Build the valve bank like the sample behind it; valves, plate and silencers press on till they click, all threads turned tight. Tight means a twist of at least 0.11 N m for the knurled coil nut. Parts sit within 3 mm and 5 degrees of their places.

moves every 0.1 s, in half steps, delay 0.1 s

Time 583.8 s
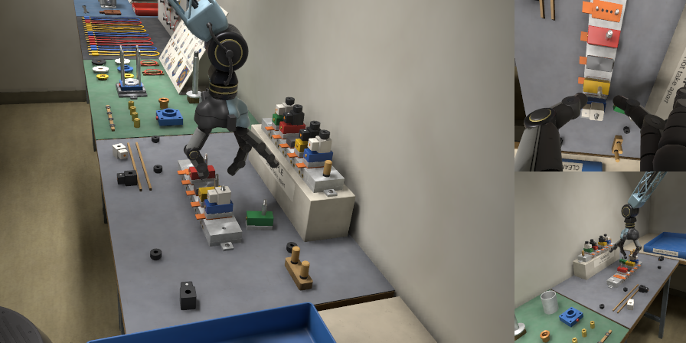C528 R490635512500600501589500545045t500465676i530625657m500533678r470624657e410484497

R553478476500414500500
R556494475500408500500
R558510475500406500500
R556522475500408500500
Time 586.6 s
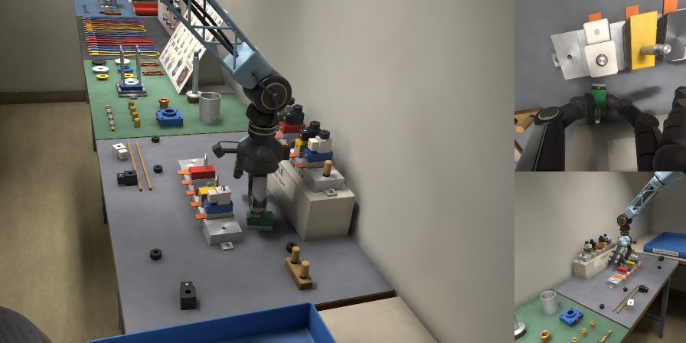C528 R511654504499600500489500599020t500477676i530623658m500520678r470624657e428508477

hold
hold
Rt500503500m500497500
Rt500505500m500495500
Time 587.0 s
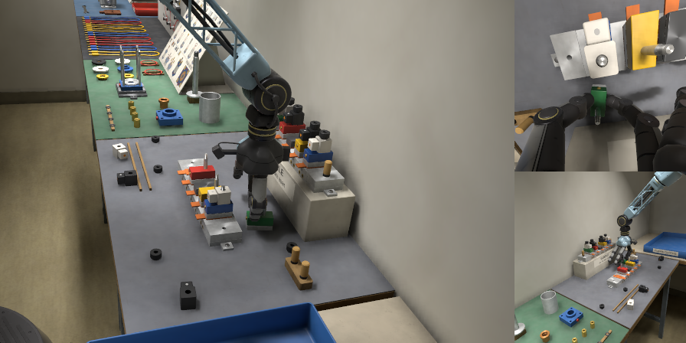C528 R511654504499600500489500599020t500477676i530625657m500521678r470625657e428509477

Rt500505500
Rt500505500m500495500
Rt500505500m500495500
Rt500505500m500495500
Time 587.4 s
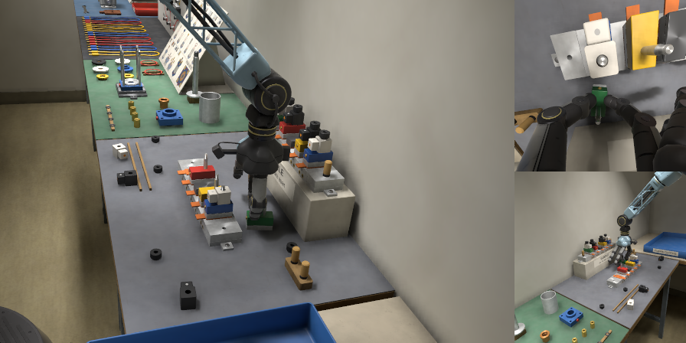C528 R511654504500600500489500599011t500482676i530625657m500516678r470625657e428509477

Rt500505500m500494500
Rt500505500m500494500
Rt500502499m500498499
Rt500512495i500497503m500483492r500498502
Rt500521489i500493506m500468482r500495505
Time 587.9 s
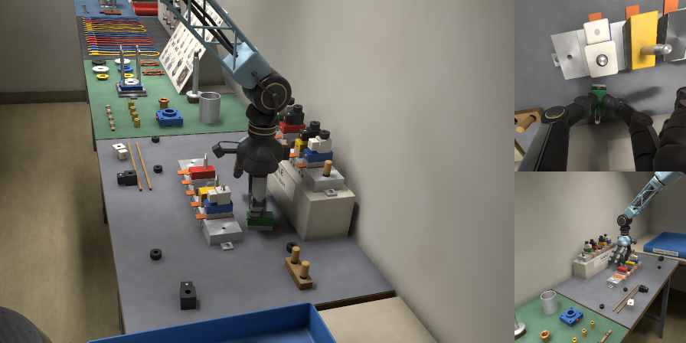C528 R511653504500600500489500599006t500484677i530625657m500514679r470625657e428508477

Rt500529484m500457473r500491508
Ri500492506r500492507
Ri500492506r500492506
Ri500492506r500492506
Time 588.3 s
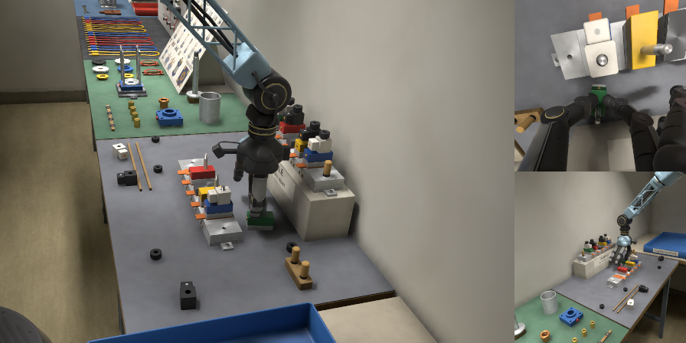C528 R511654504500600500489500599006t500484677i530617663m500514679r470617664e428508477

Ri500492505
Ri500492505r500498501
R500492500i500492505
R498478500i500492505
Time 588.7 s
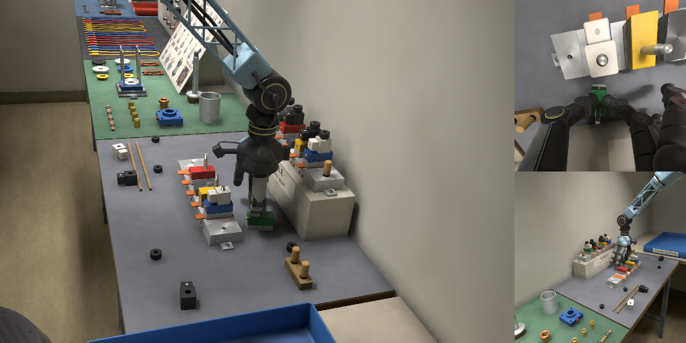C528 R511654504500600500489500599006t500484677i530607670m500514679r470608670e428508477

R496456503i500494503r500496502
R493434509
R483414522500498500500i500498501r500495503
R465404540500494500500i500497501r500495503
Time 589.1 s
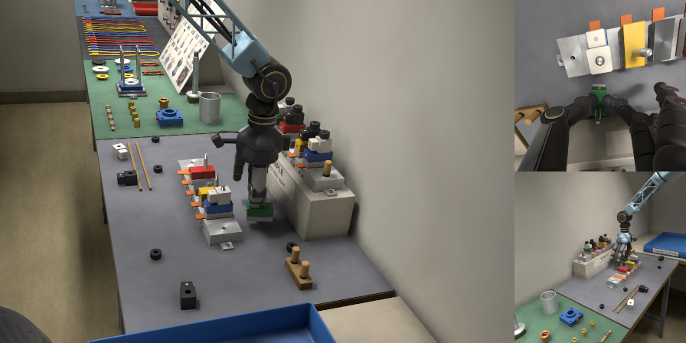C528 R510646504500600500489500599006t500485677i530599675m500514679r470605672e425504477

R446408560500492500500
R434422576500490500500
R425440583500488500500i500498501
R420454589500486502500
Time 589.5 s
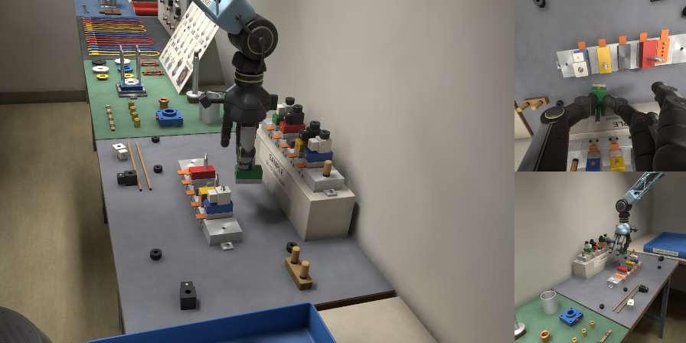C528 R500628515500600500484500599006t500485677i530596676m500514679r470600674e414489482

R416470592500486502500
R415488596500488502500e469468536
R418510595500488500500
R422536589500488500500
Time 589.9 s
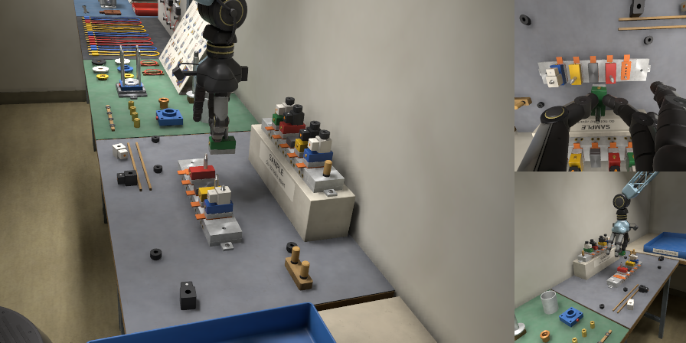C528 R483621534500600500475500597006t500485677i530594677m500514679r470600675e405479490

R439562571500490502500
R462578544500494502500
R484574518
R493558505502498500500
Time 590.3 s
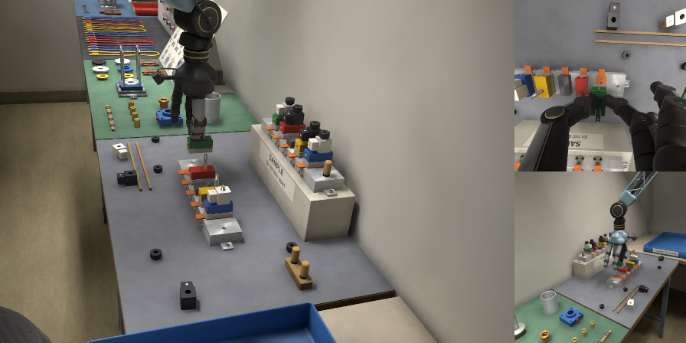C528 R470632549500600499468501595006t500485677i530594677m500514679r470600675e407481499

R498534500
R500514498
hold
hold
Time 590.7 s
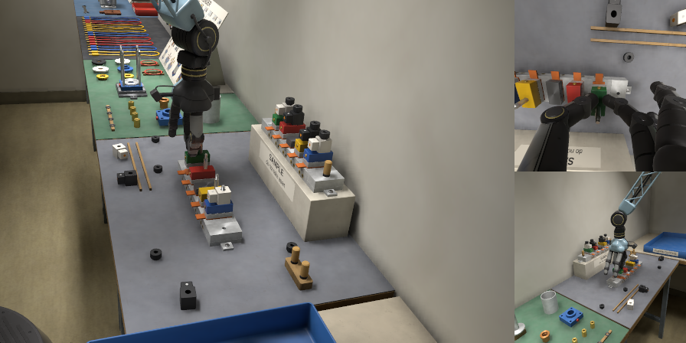C528 R470641549500600500467500594006t500485677i530594677m500514679r470600675e412485500

hold
hold
R500502500
R502506498502500500500
R502508498
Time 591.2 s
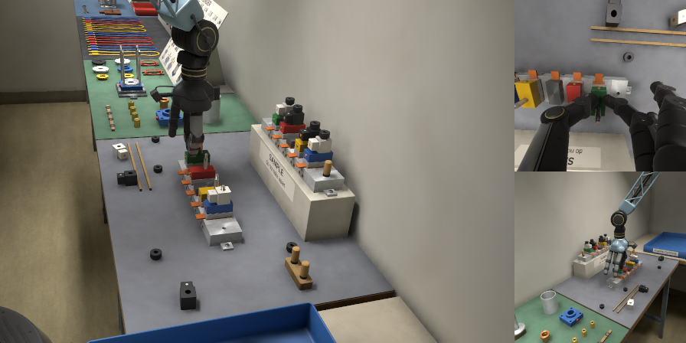C528 R470641549500600500467500594006t500485677i530594677m500514679r470600675e412485500

R502508498
R500510500
R498510500
R498510498
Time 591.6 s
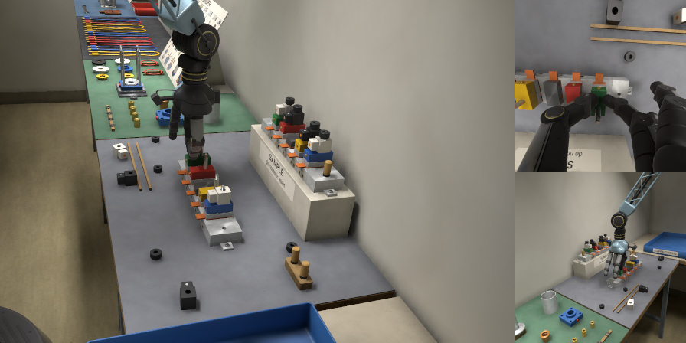C528 R470643549500600501467499594006t500485677i530594677m500514679r470600675e413486500

R502510500
R502514500
R502518500
R502518500
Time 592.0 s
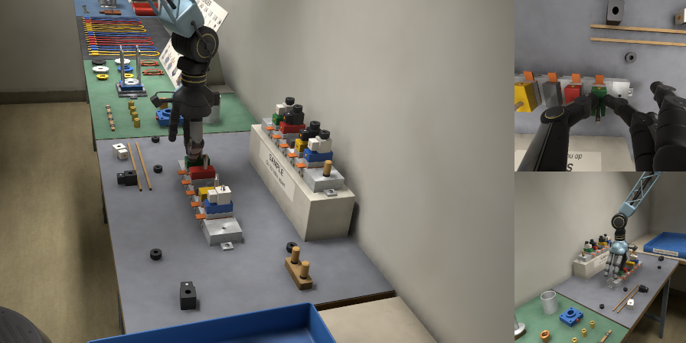C528 R470644549500600500467499594006t500485676i530594677m500514679r470600675e414487500

R502522500
R502520500
R502524500
R502528500
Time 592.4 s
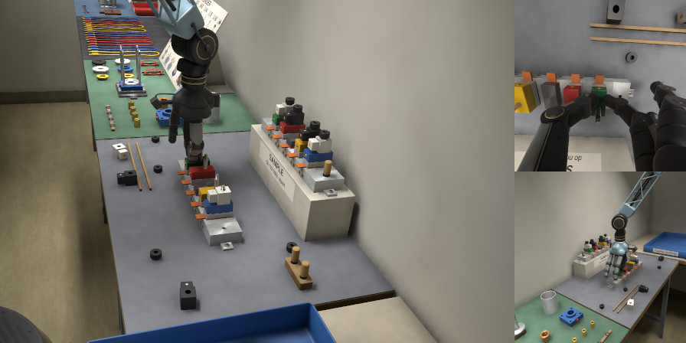C528 R470645549500600500467499594006t500485676i530594677m500514679r470600675e414488501

R502532500
R502502500
hold
hold
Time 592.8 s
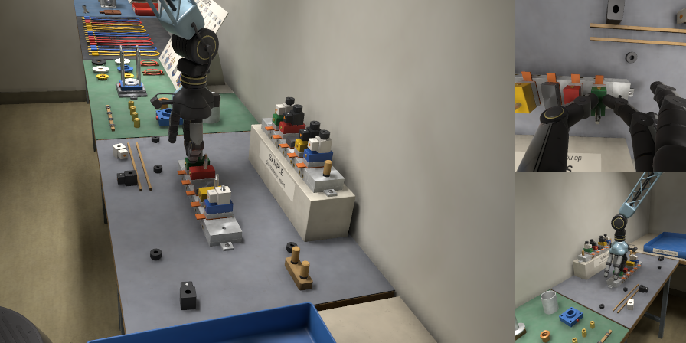C528 R470645549499600500467499594006t500484676i530594677m500514679r470600675e414488501

hold
R502502500
hold
R502500500
R502498500
R502496500
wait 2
R500498500
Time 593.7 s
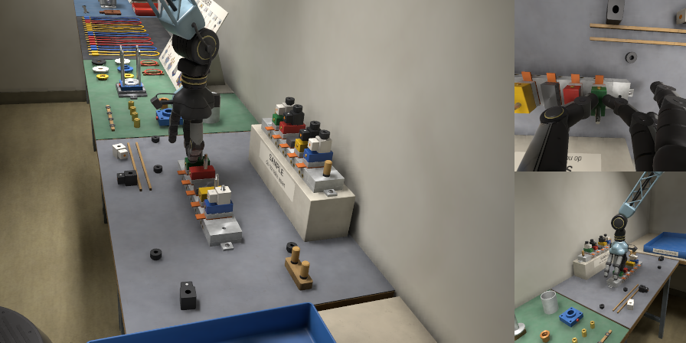C528 R470645549499600501467499594006t500484676i530594677m500514679r470600675e414487500

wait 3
R500500500t500528485i500501499m500458474r500500499
Rt500520490i500509495m500469483r500507496
Rt500505497i500520489m500490494r500515490
Rt500495500i500526483m500504499r500516489
Rt500494500i500519487m500506499r500515489
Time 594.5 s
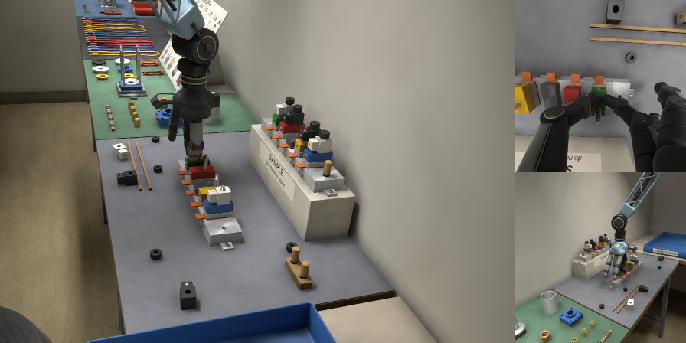C528 R470645549499600501467499594006t500484676i530604672m500514679r470607670e414487500

Rt500494500i500512491m500507500r500512491
Rm500504500r500508494
Rt500499500m500501500
Ri500501499m500499500
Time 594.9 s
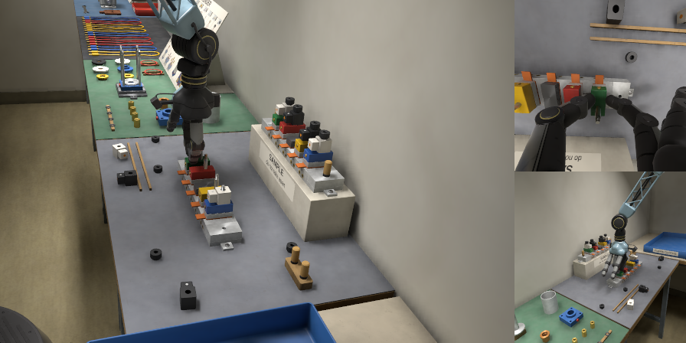C528 R470645549500600501467499594018t500478676i530624658m500520678r470624657e414487500

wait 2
R500498500t500499500m500501500
R498486502t500496500m500504500
R489472505t500492500m500508500
R468472516500496500500t500490500m500510500
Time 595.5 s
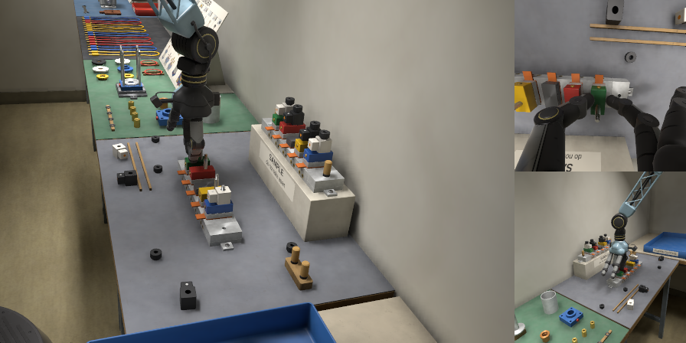C528 R470644549500600501467499594022t500476676i530623658m500521678r470624658e413487500

R444482531500490500500t500489500m500511500
R420494546500486500500t500488500m500511500
R405500555500484500500t500488500m500512500
R394506557500482500500
